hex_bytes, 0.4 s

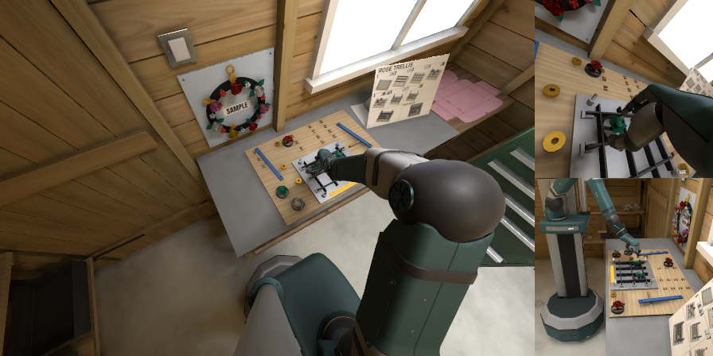R 225 690 416, -5 100 9, 17 -8 98, 27, tips 15 17 124, 15 77 126, 6 43 74. Base. Head 63 63. Camera 1585, 0 89 46, 100 0 0

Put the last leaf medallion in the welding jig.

B9C4D97FF87779055FB6D800800800800800800800800800800800800800800
